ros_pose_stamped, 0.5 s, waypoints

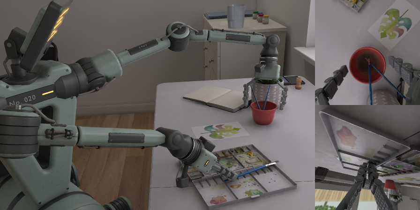R 563 322 28, 24 70 -67, -95 32 1, 4. L 435 719 59, 11 -29 -95, -94 -35 0, 116. Camera 1019 -343 573, -68 62 -38, 69 72 -7
right_pose: {position: {x: 0.5630, y: 0.3222, z: 0.0283}, orientation: {x: -0.531, y: 0.745, z: 0.237, w: 0.328}}
right_gripper: {position: 0.0045}
left_pose: {position: {x: 0.4351, y: 0.7186, z: 0.0593}, orientation: {x: 0.810, y: -0.565, z: 0.128, w: 0.090}}
left_gripper: {position: 0.1160}

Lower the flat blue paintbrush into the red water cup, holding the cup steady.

right_pose: {position: {x: 0.5630, y: 0.3221, z: 0.0283}, orientation: {x: -0.530, y: 0.745, z: 0.237, w: 0.328}}
right_gripper: {position: 0.0002}
left_pose: {position: {x: 0.4351, y: 0.7185, z: 0.0592}, orientation: {x: 0.810, y: -0.565, z: 0.128, w: 0.090}}
left_gripper: {position: 0.0920}
